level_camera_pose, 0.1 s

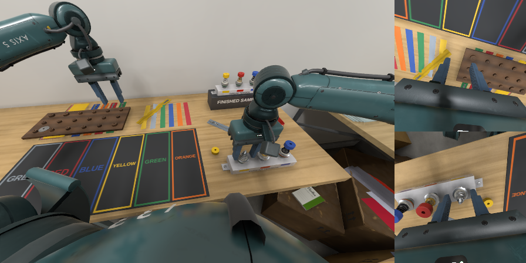R 138 321 227, 1 100 0, -99 1 -15, 43. L -290 241 397, 1 100 0, -98 1 -18, 43. Base. Head 15 45. Camera 383, 0 71 71, 100 0 0
R535580307501600500401501485043 L427560349501600500402501482043 B500500500 E500500

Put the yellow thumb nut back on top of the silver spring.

R534574307
